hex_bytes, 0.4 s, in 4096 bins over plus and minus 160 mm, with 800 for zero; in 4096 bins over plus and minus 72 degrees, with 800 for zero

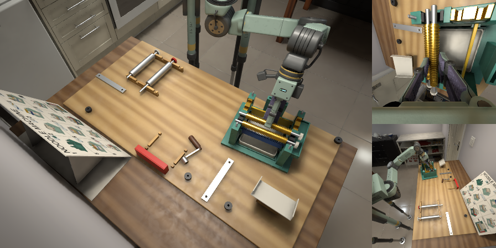R 243 645 435, -20 90 -38, 43 43 79, 21. Base. Camera 795, -3 83 55, 100 3 0

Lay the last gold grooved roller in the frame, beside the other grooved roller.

80685A86D9748007FEFFF800800800
